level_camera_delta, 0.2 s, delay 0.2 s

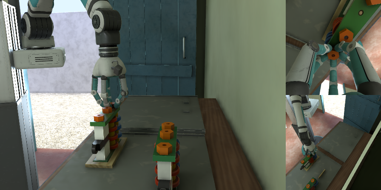R -106 207 820, 0 100 0, -84 0 54, 23, tips 0 -19 145, 18 -6 145, 13 16 146, -12 16 146, -18 -6 146. Base. Camera 358, -1 22 98, 100 3 0

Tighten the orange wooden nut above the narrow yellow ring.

R501499500500509500498t500500500i500501500m499500500r500500500l500499500 B500500500
